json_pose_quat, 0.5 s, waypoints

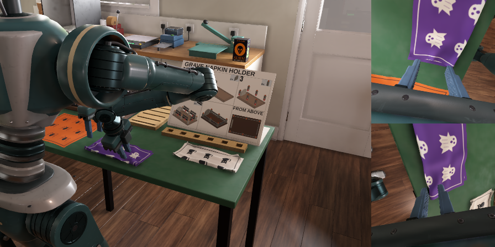R 309 -80 51, 41 0 -91, 91 0 41, 20. L 379 109 58, 1 0 -100, -100 -1 -1, 50. Base. Camera -513 -686 634, 82 38 -42, 43 -90 2
{"right": {"position": [0.309, -0.080, 0.051], "rotation": [0.148, 0.690, 0.693, 0.148], "gripper": 0.020}, "left": {"position": [0.379, 0.109, 0.058], "rotation": [0.002, -0.710, 0.704, -0.003], "gripper": 0.050}, "base": [0.000, 0.000, 0.000]}

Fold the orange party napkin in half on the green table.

{"right": {"position": [0.344, -0.096, 0.070], "rotation": [0.044, 0.705, 0.707, 0.045], "gripper": 0.034}}
